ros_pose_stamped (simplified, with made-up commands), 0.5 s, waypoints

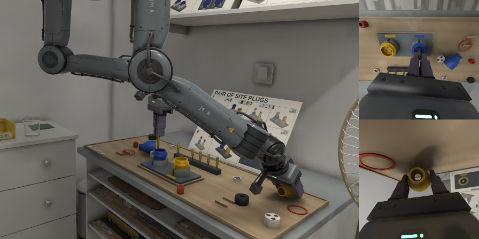R 438 -408 36, 71 -2 -71, 4 100 0, 54. L 260 -4 142, 0 0 -100, 18 98 0, 9. Base. Camera -390 -792 398, 67 71 -20, 73 -68 6
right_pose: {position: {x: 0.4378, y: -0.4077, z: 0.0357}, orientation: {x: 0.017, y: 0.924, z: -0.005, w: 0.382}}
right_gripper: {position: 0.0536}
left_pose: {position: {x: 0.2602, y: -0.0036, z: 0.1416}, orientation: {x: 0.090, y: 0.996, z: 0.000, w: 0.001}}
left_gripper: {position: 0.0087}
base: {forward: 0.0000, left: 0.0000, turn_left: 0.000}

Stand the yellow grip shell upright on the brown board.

right_pose: {position: {x: 0.4379, y: -0.4074, z: 0.0364}, orientation: {x: 0.017, y: 0.924, z: -0.005, w: 0.382}}
right_gripper: {position: 0.0436}
left_pose: {position: {x: 0.2599, y: -0.0035, z: 0.1191}, orientation: {x: 0.090, y: 0.996, z: -0.002, w: 0.001}}
left_gripper: {position: 0.0000}
